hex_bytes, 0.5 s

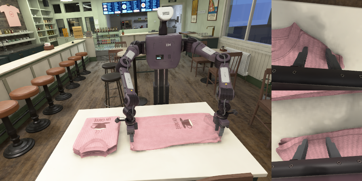R -74 730 821, 1 100 0, 0 0 100, 44. L 516 728 833, 0 100 0, 0 0 -100, 44. Base. Camera 752, -3 42 91, 100 7 0

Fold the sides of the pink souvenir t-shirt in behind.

80880E89A8008008009988007FE88C800800800998800800800
